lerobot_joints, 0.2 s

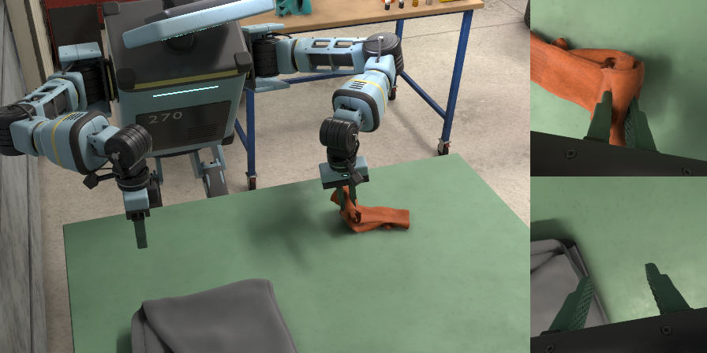R joints 133 33 -89 83 95 -95 -36, 598 -194 164, 9 -1 -100, -99 6 -9, 61. L joints 142 52 -117 105 92 -83 37, 517 321 59, 4 16 -99, -23 -96 -17, 15. Torso joints 350. Base. Camera 1702 -267 1091, -77 24 -59, 30 95 0
{"right_j1.pos": 132.7, "right_j2.pos": 33.0, "right_j3.pos": -89.1, "right_j4.pos": 82.9, "right_j5.pos": 94.5, "right_j6.pos": -95.3, "right_j7.pos": -36.3, "right_grip.pos": 55, "left_j1.pos": 141.5, "left_j2.pos": 51.8, "left_j3.pos": -116.6, "left_j4.pos": 105.4, "left_j5.pos": 91.6, "left_j6.pos": -82.6, "left_j7.pos": 37.4, "left_grip.pos": 14, "t1.pos": 350.2, "forward.pos": 0.0, "left.pos": 0.0, "turn_left.pos": 0.0}

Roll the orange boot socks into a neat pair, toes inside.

{"right_j1.pos": 132.7, "right_j2.pos": 33.0, "right_j3.pos": -89.1, "right_j4.pos": 82.9, "right_j5.pos": 94.5, "right_j6.pos": -95.3, "right_j7.pos": -36.2, "right_grip.pos": 55, "left_j1.pos": 142.8, "left_j2.pos": 53.7, "left_j3.pos": -115.0, "left_j4.pos": 103.7, "left_j5.pos": 94.3, "left_j6.pos": -84.3, "left_j7.pos": 33.6, "left_grip.pos": 9, "t1.pos": 350.2, "forward.pos": -0.1, "left.pos": 0.0, "turn_left.pos": 0.0}
